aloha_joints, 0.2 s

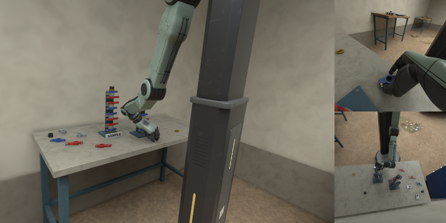R joints 22 18 51 -40 -92 165, 410 -318 759, 9 -46 -88, -98 -17 0, 24, tips 20 26 149, 20 87 150, 8 53 89, -13 48 80. Torso joints 773. Base. Camera -320 626 1205, 54 -81 -21, -82 -57 9
[0.386, 0.307, 0.891, -0.691, -1.600, 2.875, 0.21, 0.020, 0.026, 0.149, 0.020, 0.087, 0.150, 0.008, 0.053, 0.089, -0.013, 0.048, 0.080, 0.773, 0.000, 0.000, 0.000]

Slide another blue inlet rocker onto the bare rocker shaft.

[0.386, 0.310, 0.883, -0.691, -1.598, 2.876, 0.15, 0.020, 0.032, 0.149, 0.020, 0.080, 0.150, 0.008, 0.052, 0.089, -0.013, 0.048, 0.080, 0.773, 0.000, 0.000, -0.001]
